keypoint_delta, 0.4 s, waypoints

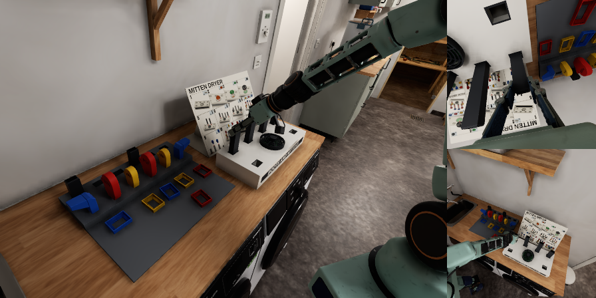R 89 423 725, -51 77 40, -62 0 -79, 33. Base. Camera 604, 5 58 81, 100 -9 0

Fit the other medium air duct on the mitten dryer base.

R500510500480501475520501525 B500500500
